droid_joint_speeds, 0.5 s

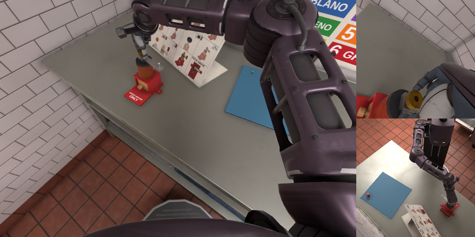R joints 100 7 -100 69 79 -55 41, 610 101 174, 1 0 -100, 88 47 1, 23, tips 14 17 104, 14 69 106, 5 37 62, -9 34 55, -18 33 50. Torso joints 667. Base. Head -2 57. Camera 122 -3 515, 54 -2 -84, -4 -100 0

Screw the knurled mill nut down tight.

[-0.08, -0.25, 0.08, -0.48, 0.09, -0.01, -0.27, 0.74, 0.000, 0.000, 0.000, 0.000, -0.003, -0.001, 0.000, 0.000, 0.000, 0.000, 0.000, 0.000, 0.000, 0.000, 0.000, 0.000, 0.000, 0.000, -0.002, 0.00, 0.00]
